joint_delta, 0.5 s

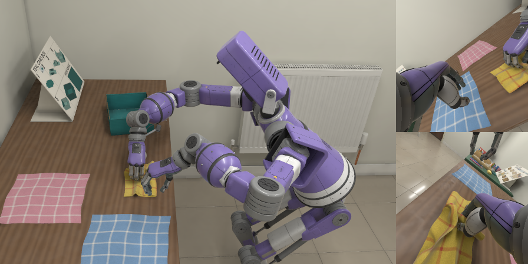R joints 119 28 -88 74 111 -60 -48, 592 -21 15, 0 0 -100, 6 100 0, 1, tips 16 41 122, 20 57 125, 4 57 124, -12 56 122. L joints 147 63 -103 128 59 -71 72, 533 194 133, 14 0 -99, -99 0 -14, 27, tips 15 -26 124, 21 -68 125, 4 -68 126, -13 -68 121. Torso joints 271. Base. Camera 551 1277 1051, -11 -84 -54, -99 10 6

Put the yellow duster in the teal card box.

R530502520503509457516499t503525488i500483493m500493497r500497499 L500500500500500500500499t500500500i500500500m500500500r500500500 B500500500
